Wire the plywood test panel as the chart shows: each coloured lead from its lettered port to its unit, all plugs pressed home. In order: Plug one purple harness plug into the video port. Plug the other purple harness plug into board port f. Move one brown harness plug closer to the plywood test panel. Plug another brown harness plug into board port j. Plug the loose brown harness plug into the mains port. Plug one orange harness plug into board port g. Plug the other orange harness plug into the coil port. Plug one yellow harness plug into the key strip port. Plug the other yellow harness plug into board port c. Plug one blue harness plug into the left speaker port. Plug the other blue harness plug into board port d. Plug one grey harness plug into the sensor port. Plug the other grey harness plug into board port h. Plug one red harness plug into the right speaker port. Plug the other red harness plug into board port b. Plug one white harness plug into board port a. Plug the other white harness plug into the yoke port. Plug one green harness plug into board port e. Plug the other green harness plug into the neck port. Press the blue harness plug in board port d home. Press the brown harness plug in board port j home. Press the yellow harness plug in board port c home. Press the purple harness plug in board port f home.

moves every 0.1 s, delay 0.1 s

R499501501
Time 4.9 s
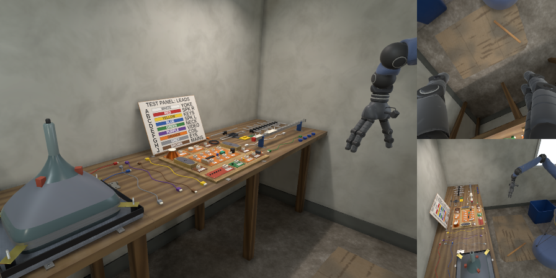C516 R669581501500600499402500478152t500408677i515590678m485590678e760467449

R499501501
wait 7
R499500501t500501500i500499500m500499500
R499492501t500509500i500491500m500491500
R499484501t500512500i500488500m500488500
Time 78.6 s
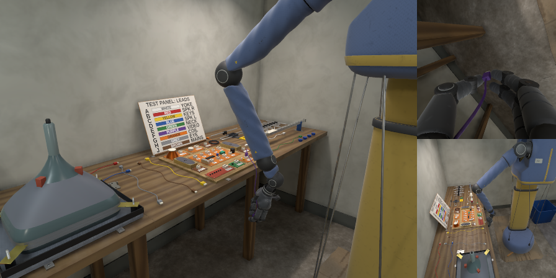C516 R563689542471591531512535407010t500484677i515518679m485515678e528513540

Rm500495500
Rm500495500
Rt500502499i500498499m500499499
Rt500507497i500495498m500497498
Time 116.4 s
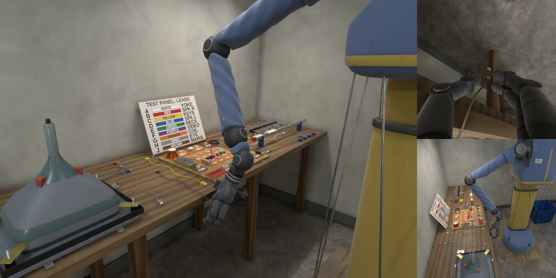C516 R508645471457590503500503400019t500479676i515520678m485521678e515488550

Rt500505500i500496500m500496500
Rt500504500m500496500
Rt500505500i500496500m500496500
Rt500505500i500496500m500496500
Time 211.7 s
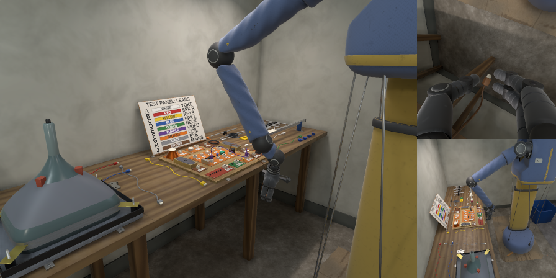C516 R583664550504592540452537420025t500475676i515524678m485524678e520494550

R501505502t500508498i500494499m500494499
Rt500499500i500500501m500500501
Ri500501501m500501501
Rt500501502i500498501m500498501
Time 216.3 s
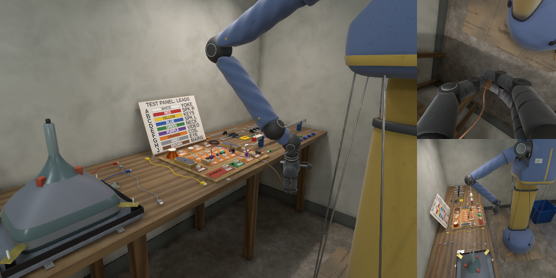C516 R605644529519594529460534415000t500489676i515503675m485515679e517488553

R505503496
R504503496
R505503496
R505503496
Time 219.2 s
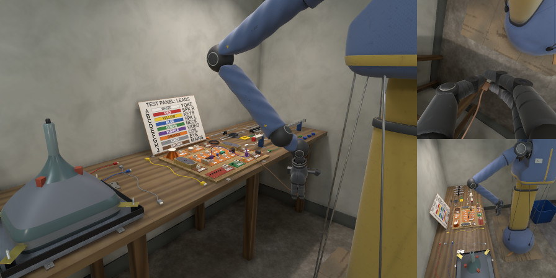C516 R612648523519594529460534415004t500485677i515506675m485517679e519497547

Rt500486500i500520503m500512500
Ri500518502
Ri500511501
hold
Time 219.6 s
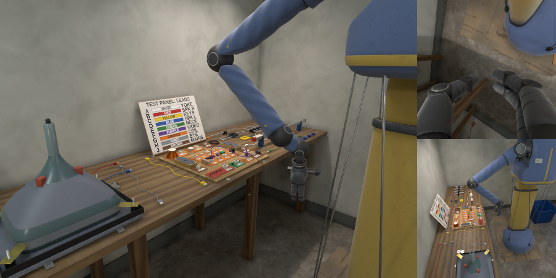C516 R612648523519594529460534415033t500471677i515525678m485528679e519497547

hold
hold
hold
hold
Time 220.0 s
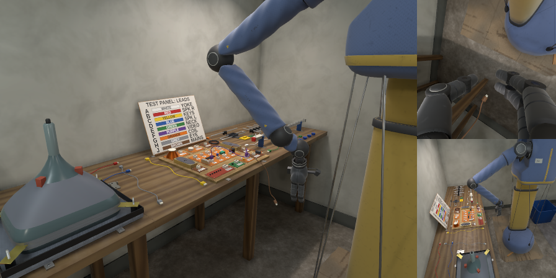C516 R612648523519594529460534415036t500470677i515528678m485529679e519497547

hold
hold
hold
hold
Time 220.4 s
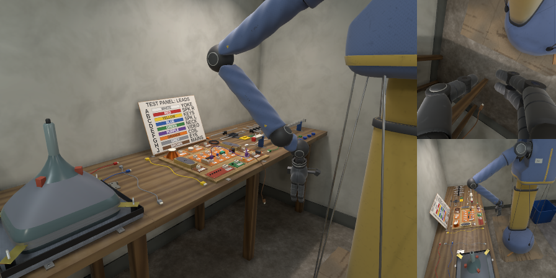C516 R612648523519594529460534415036t500470677i515528678m485529679e519497547

hold
hold
R500495498
R498488496
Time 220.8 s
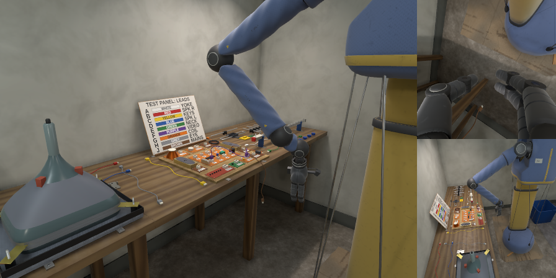C516 R612648523519594529460534415036t500470677i515528678m485529679e519497547

R496481494
R497478493
R497480493
R497484494
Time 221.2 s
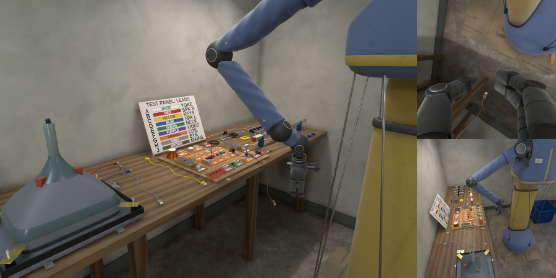C516 R610639521520594528460534415036t500470677i515528678m485529679e517492550

R499492496
hold
hold
hold
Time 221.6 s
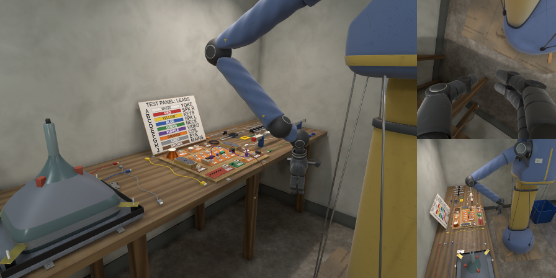C516 R609636519519594528460534415036t500470677i515528678m485529679e517490550

R501500500
hold
hold
R501496500501502502500
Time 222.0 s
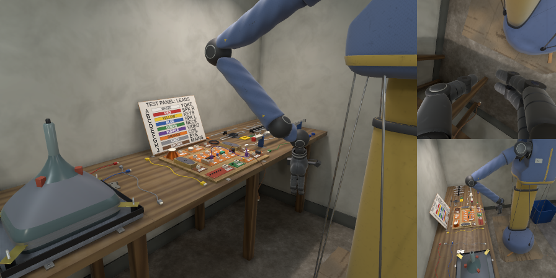C516 R609636519519594529460534415036t500470677i515528678m485529679e517490550

R501491500501504504500m500499500e499493504
R500485502502507508500e500490508
R497483505502511511500e503488512
R492486511502514514500
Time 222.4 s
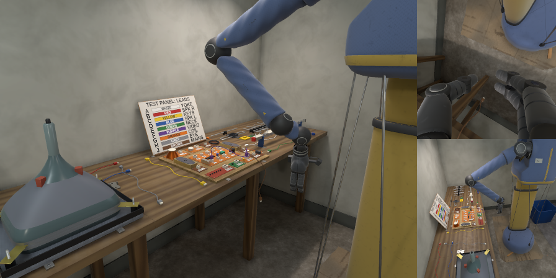C516 R609631520514595529451533419036t500470677i515529678m485529679e517488552

R486493518502516517500
R480503525502517518500
R476512530501518518500
R473517532500517518500e505487514
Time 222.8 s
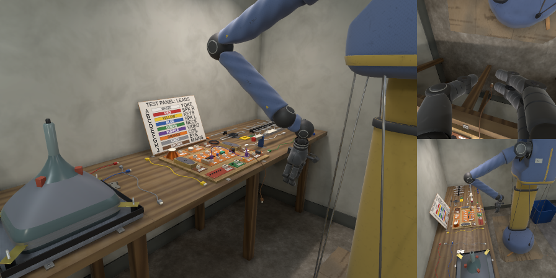C516 R602630528500595531427521435036t500470677i515529678m485528679e521483560

R471518532499516518500e504492509
R475517528498515516500e504497506
R479514525498513514500
R485510517498509510500
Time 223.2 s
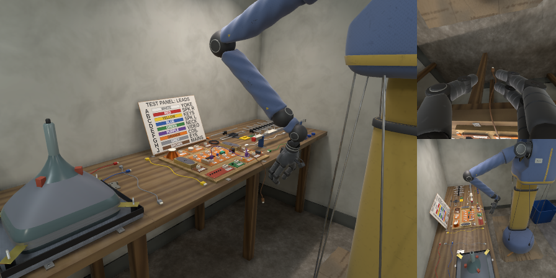C516 R590637541485594532411502454036t500470677i515529678m485528679e523482563

R491507511498505507500
R496504505e504500504
R498502501
hold
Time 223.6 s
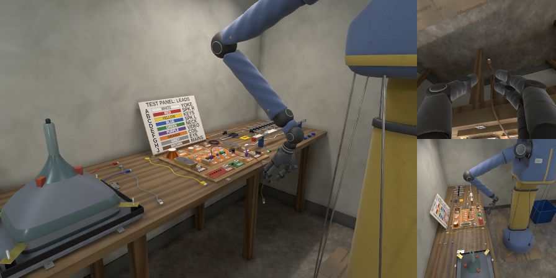C516 R586639546480593532408494460036t500470677i515529678m485528679e524482564

hold
R501501500
hold
R501502500
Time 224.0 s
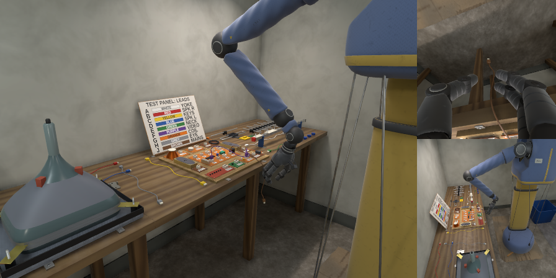C516 R586639546480593532409493460036t500470677i515529678m485528679e524482564

hold
hold
hold
hold
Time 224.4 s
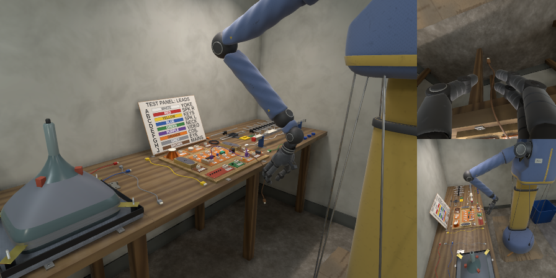C516 R586639546480593531409493460036t500470677i515529678m485528679e524482564

hold
hold
hold
hold
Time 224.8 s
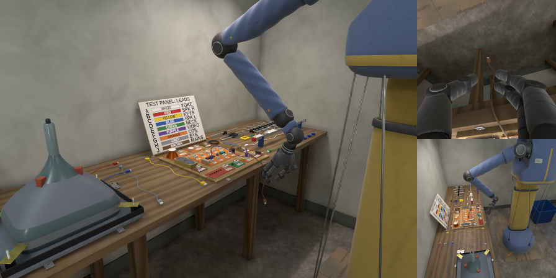C516 R586639546480593531409493460036t500470677i515529678m485528679e524482564

hold
hold
hold
R500504499500503501500m500501500
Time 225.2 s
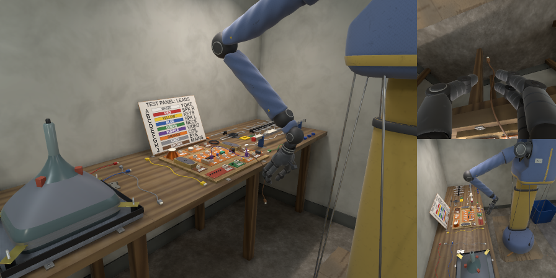C516 R586639546480593531409493460036t500470677i515529678m485528679e524482564

R498508499499507501500
R495515499498512501500
R491521499497517501500
R489528500496521502500
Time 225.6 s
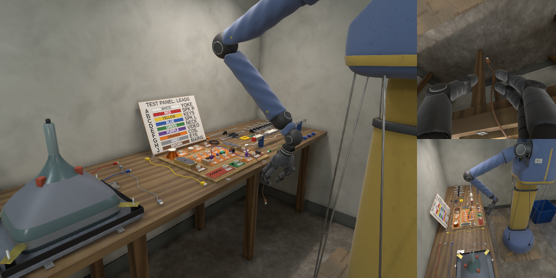C516 R585644545482593532404491472036t500470677i515529678m485529679e526483565

R489531501496523502500e503505499
R490531504497521501500e502508497
R491529506498517501500e503508497
R494524509499510500500e503506499
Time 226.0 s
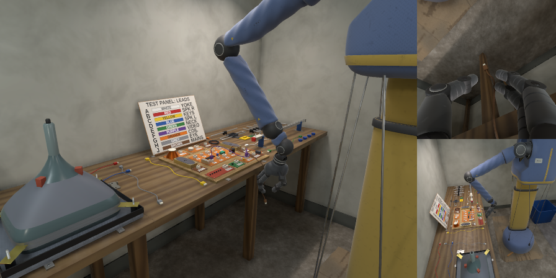C516 R580656547489594532401488502036t500470677i515529678m485529679e527487564

R497518510499505500500e503505499
R499513507
R500508505
hold
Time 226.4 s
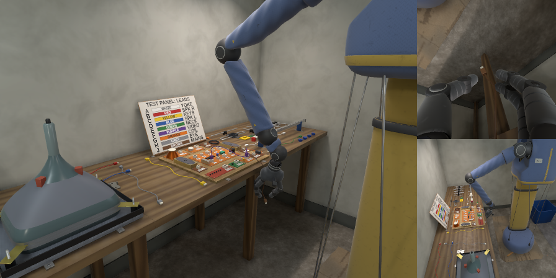C516 R579663550491594532401488509036t500470677i515529678m485529679e529490563

hold
hold
hold
hold
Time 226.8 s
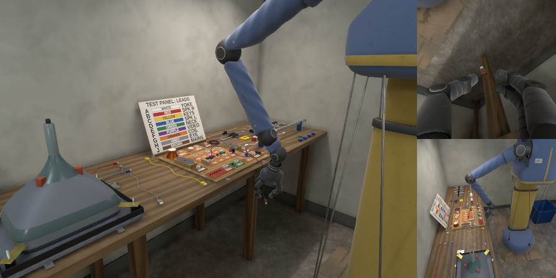C516 R579664550491594531401488509036t500470677i515529678m485529679e529490563

R500500500
hold
hold
hold
R501504502t500506500i500496501m500494500
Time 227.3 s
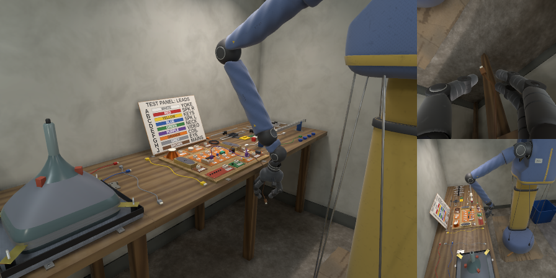C516 R579663551491594531401488509036t500470677i515529678m485529679e529490563

R502509504500501499500
R503514506i500495500
R503516506500501499500t500503499i500497499m500497499
R503514504500501499500t500500499i500498500
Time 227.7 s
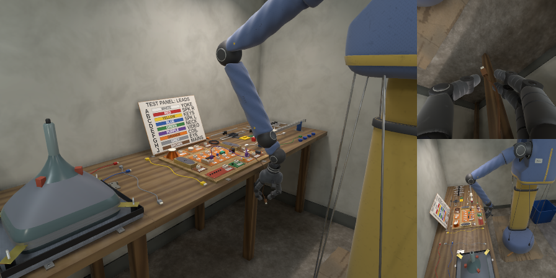C516 R580668553493595532401489510025t500476677i515524678m485524678e530493562

R503510501i500499500
R501505501t500499500
hold
hold
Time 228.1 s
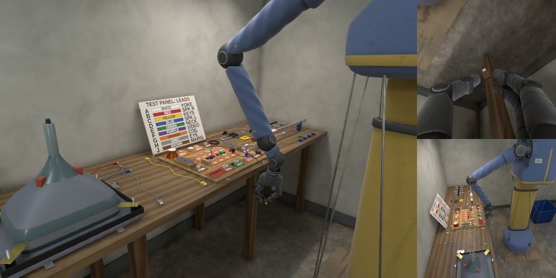C516 R580671554494595532401490511025t500475676i515523678m485523678e531494561

Rt500504501i500495500m500496501
Rm500496500
Rt500504500i500495500m500495500
Rt500506500i500495500m500494500
Rt500506500i500495500
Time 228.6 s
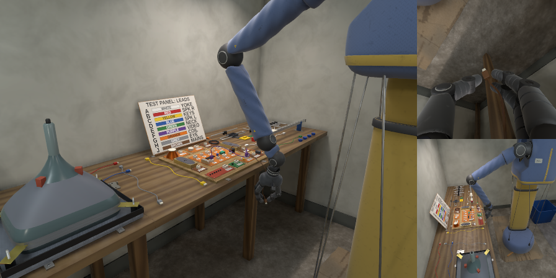C516 R580671553494595532401490511016t500480677i515518678m485518678e531494562

Rt500505500i500495500m500495500
Rt500506500i500495500m500494500
Rt500501500i500499500
Rm500495500
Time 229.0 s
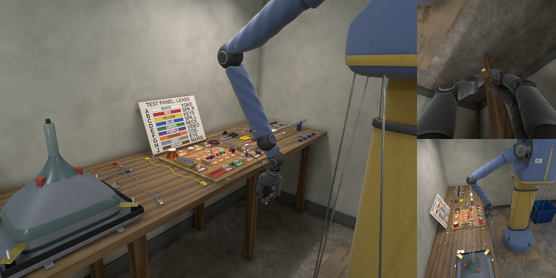C516 R580671553494595532401490511005t500485677i515514679m485512678e531494562

Rt500504498i500496498m500498499
Rt500509497i500492498m500496498
Rt500513495i500489496m500494497
Rt500512495i500488496m500494497
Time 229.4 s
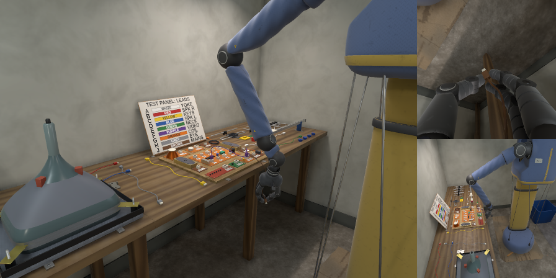C516 R580671553494595532401490511001t500487677i515515679m485507677e531494562

Ri500487495
Ri500486495
hold
hold
R502496498t500517492i500481492m500493497
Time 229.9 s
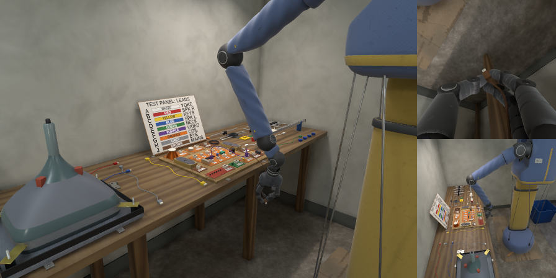C516 R580671553494595532401490511000t500489676i515515679m485503675e531494562

R504490496t500524487i500475488m500487494
R507481494t500524487i500474488m500487494e494487504
R509473492t500524487i500473487m500489494
R513463488
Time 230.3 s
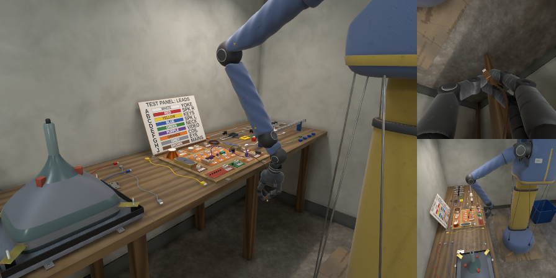C516 R582663551493595531401490511000t500490676i515515679m485500674e529490563

R515455488500499499500
R513449489500495498500e491465514
R509447492499491496500e490458515
R504445497498485492500e491449518
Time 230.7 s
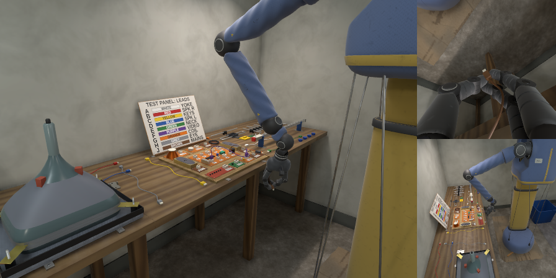C516 R587643546494595530400493505000t500490676i515515679m485500674e526477569

R500445502497480489500e493442519
R497449505496476488500
R496455506495474487500
R495462508494472487500
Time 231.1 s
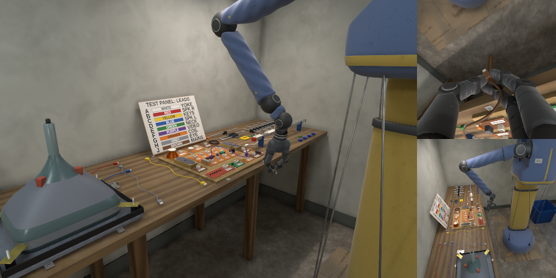C516 R586621548501597525404508472000t500490676i515515679m485500674e524453576

R495468508493471487500
R495471509493470488500
R495473509492470488500
R496474509491471489500
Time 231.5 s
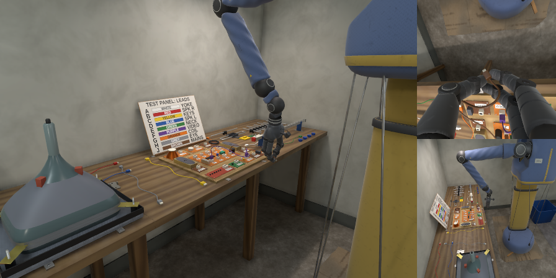C516 R584608551510598517427519434000t500490676i515515679m485500674e526433582

R495475509491471489500
R494477509490471490500
R494480510489470490500t500523488i500472486
R494484511488470491500
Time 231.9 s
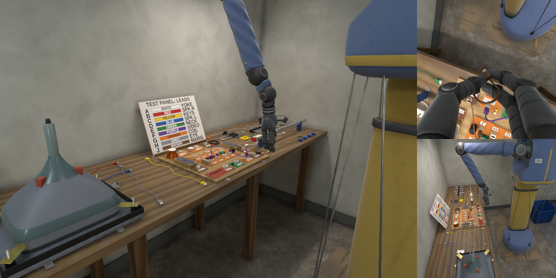C516 R582599555518598509464515408000t500490676i515515679m485500674e530416584

R494486512488471492500
R493487513488471493500e510474504
R492488512487471493500e509477503
R493488512486471494500
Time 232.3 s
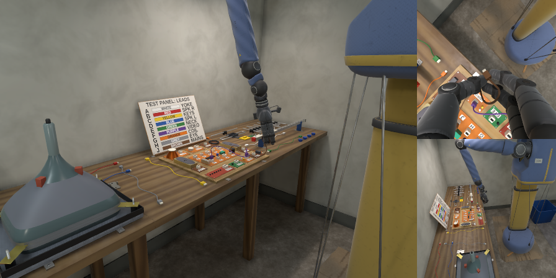C516 R579593559527596501506499400000t500490676i515515679m485500674e533406585

R494488513485471494500
R494488512485472495500
R493488512484472496500
R493490512483472496500
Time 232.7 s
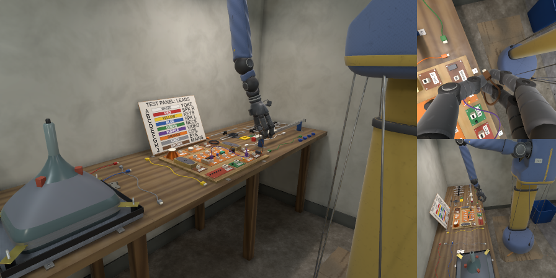C516 R576587565535593492545476414000t500490676i515515679m485500674e534399584

R492492511483472497500
R493496510483473498500
R494499510482473499500
R494503510481473499500
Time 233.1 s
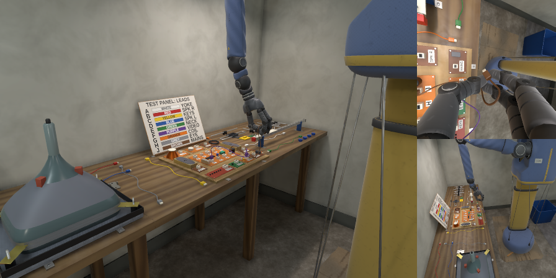C516 R573585569542589484572456447000t500490676i515515679m485500674e533397583

R494504509481474499500
R494505509480474500500
R494505508479475501500
R494506509479476502500t500522489i500471486
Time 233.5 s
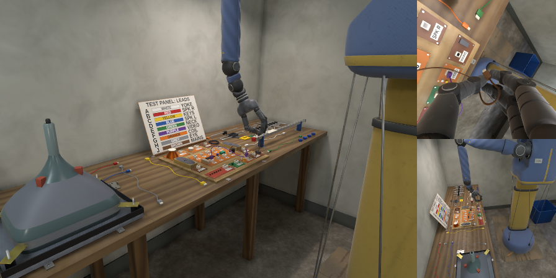C516 R571586573550583476584447491000t500490676i515515679m485500674e530402583

R493507509480477502500
R494513510483480502500
R494519510486484502500
R494524509491490502500
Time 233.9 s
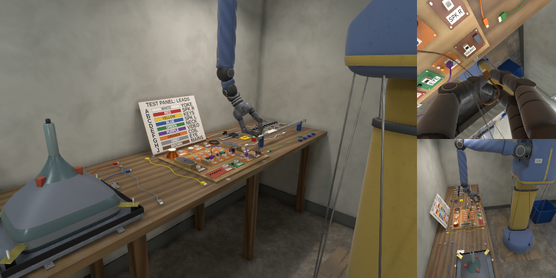C516 R568591577555578470583452529000t500490676i515515679m485500674e528411582

R495526508495495501500
R497522506
R498515504
R499507502
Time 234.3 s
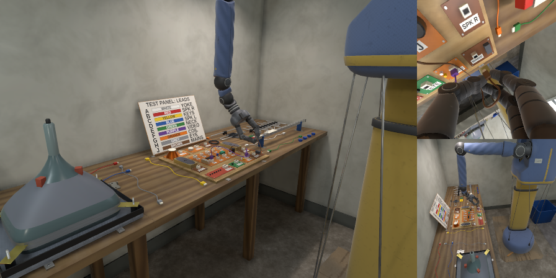C516 R566599580556577469582454535000t500490676i515515679m485500674e527419582

hold
hold
hold
R500505500
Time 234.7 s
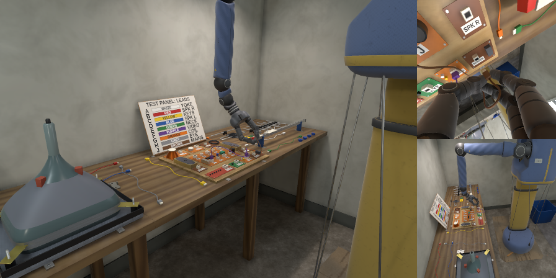C516 R565600580556577469582454535000t500490676i515515679m485500674e526421582

R499509501
R498515501500500499500
R497518502500500498500
R498518501i500470485
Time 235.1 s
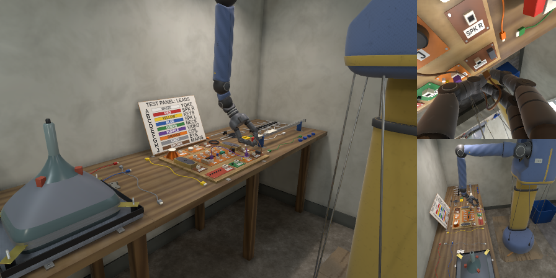C516 R564606581557576469581453535000t500490676i515515679m485500674e526427582

R500515499
R502510498
R503507497
Rt500525486i500475489
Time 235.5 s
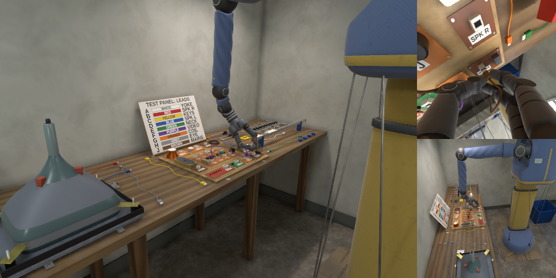C516 R565610581557576469581453535000t500490676i515515679m485500674e526432581

hold
hold
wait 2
R501501499500501500500
R502502499
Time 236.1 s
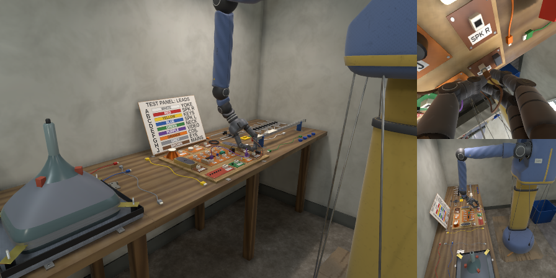C516 R565611581557576469581453535000t500490676i515515679m485500674e526432581

R503502498
R502502498
R502503499
R501504500
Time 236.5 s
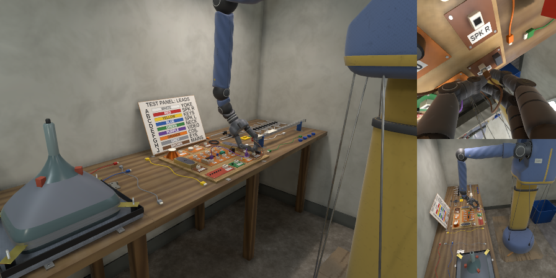C516 R565611580557576469581453534000t500491675i515515679m485500674e526433581

R501504500
hold
R501500500
hold
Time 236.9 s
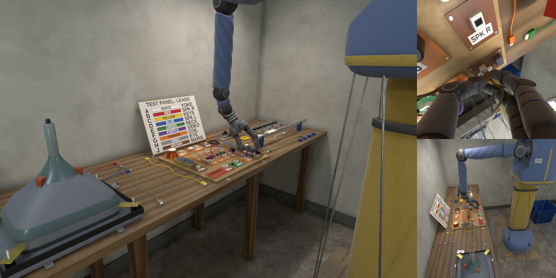C516 R565612580557576469581453534000t500491675i515516679m485500674e526434581

hold
hold
hold
hold
R501502499
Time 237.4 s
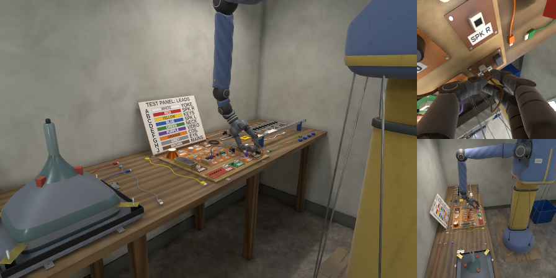C516 R565612580557576469581453534000t500491675i515516680m485500674e526433581

R501504499
R501506499
R501507500
R501508500
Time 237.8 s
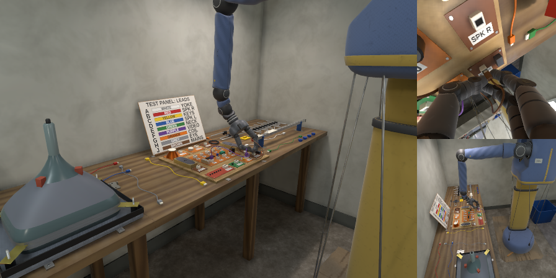C516 R565613580557576469581453534000t500492675i515516680m485501674e526435581

R501508500
R501509500
R502509500
hold
